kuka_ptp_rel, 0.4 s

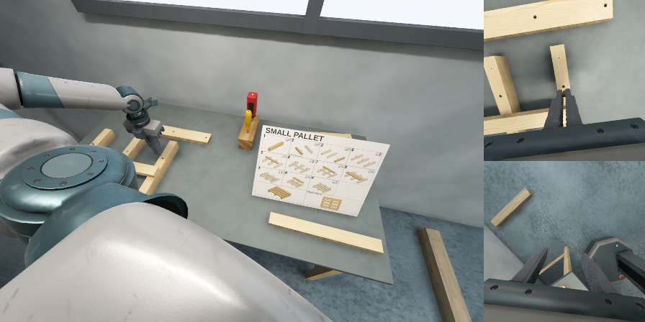R joints 109 89 -108 117 -89 91 -39, 423 -542 278, 0 0 -100, -91 40 0, 76. L joints 70 102 -103 112 81 -58 35, 298 640 103, 0 0 -100, 40 -92 0, 6. Torso joints 773. Base. Head 37 54. Camera 111 45 729, 47 36 -81, 61 -80 0

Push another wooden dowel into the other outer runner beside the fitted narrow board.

L: PTP_REL {A1 -1.42, A2 -2.17, A3 -2.07, A4 -2.38, A5 -0.61, A6 3.51, A7 0.25}
L: GRIP(0.3)
